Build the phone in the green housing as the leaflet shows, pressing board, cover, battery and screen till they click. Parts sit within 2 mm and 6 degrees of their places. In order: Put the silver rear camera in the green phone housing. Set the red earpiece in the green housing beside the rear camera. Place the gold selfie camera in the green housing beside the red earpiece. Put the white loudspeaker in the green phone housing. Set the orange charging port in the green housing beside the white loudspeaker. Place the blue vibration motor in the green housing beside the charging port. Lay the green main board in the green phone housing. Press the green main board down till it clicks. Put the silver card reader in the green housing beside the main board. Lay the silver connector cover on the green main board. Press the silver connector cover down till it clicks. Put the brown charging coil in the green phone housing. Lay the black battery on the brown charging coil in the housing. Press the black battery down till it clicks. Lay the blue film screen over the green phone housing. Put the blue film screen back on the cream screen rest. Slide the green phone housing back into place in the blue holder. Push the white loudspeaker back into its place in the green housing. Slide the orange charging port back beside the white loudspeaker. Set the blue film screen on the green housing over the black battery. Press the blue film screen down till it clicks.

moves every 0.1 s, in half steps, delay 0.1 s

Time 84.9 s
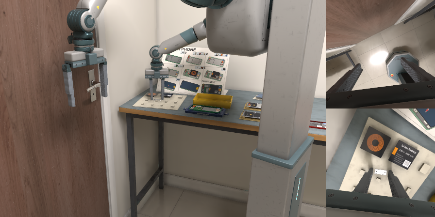C520 R497631656500600500600500505048e572526640 L441581500500600500563500577128e481452542

hold
R502498498502500500487
hold
hold
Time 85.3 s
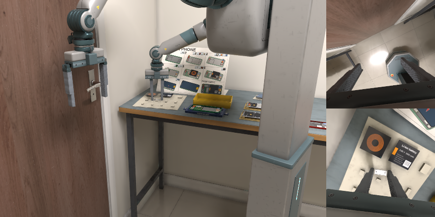C520 R497632656500600500600500505038e572526640 L441581500500600500563500577128e481452542

R502498498500500500500
hold
hold
hold
R507476491500498500500
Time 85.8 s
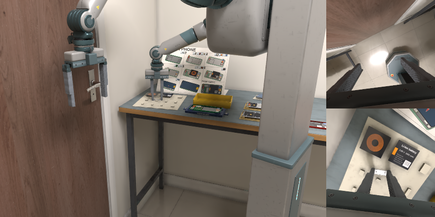C520 R497632656500600500600500505039e572526640 L441581500500600500563500577128e481452542

R517454483500494500500
R542438461500482500500
R572438437500468500500
R602454411500444500500
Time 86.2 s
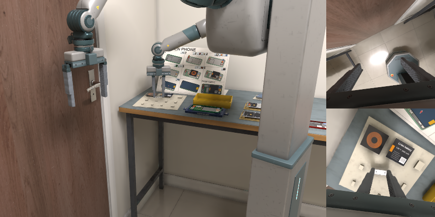C520 R500625653500600501599500510039e576523643 L441581500500600500563500577128e481452542

R623470396498424500500
R635484385498410498500e604474521
R641494381498402498500e599476516
R640498379498400498500
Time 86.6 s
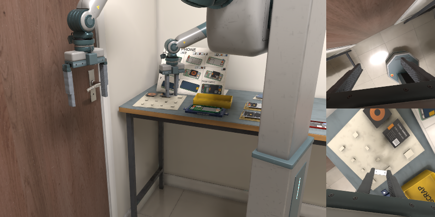C520 R519621638499600501587500549039e594517648 L441581500500600500563500577128e481452542

R638500379498402498500
R631506383498414498500
R619514394498430498500
R593526416498452498500
